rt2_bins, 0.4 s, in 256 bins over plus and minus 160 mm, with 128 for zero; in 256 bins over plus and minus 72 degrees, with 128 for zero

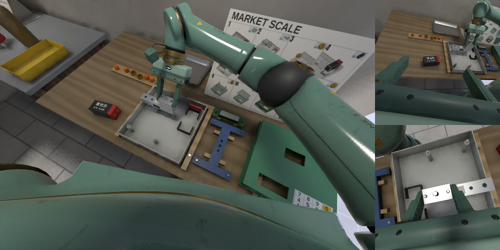R 417 131 114, -54 14 -83, 27 96 -1, 52. L 199 498 305, 77 -40 -50, -43 -90 5, 110. Base. Camera 166 12 462, 44 8 -90, 19 -98 0

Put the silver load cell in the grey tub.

0 128 128 122 128 128 128 158 128 128 128 128 128 128 0 128 128 128
